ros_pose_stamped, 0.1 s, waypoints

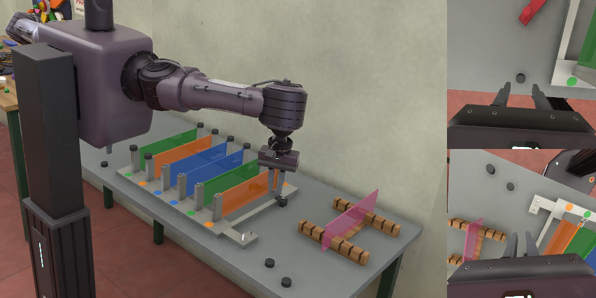R 385 -358 182, 0 0 -100, -42 91 0, 16. L 274 357 75, -1 0 -100, 0 -100 0, 45. Base. Camera -628 -1069 891, 66 61 -44, 69 -72 6
right_pose: {position: {x: 0.3849, y: -0.3577, z: 0.1816}, orientation: {x: -0.218, y: 0.976, z: -0.002, w: 0.000}}
right_gripper: {position: 0.0163}
left_pose: {position: {x: 0.2742, y: 0.3566, z: 0.0753}, orientation: {x: -1.000, y: 0.000, z: 0.003, w: 0.001}}
left_gripper: {position: 0.0454}
base: {forward: 0.0000, left: 0.0000, turn_left: 0.000}

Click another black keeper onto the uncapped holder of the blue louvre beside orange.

right_pose: {position: {x: 0.3846, y: -0.3589, z: 0.1812}, orientation: {x: -0.218, y: 0.976, z: -0.001, w: 0.004}}
left_pose: {position: {x: 0.2729, y: 0.3573, z: 0.0598}, orientation: {x: -1.000, y: -0.003, z: 0.000, w: -0.001}}
base: {forward: 0.0006, left: 0.0000, turn_left: 0.000}
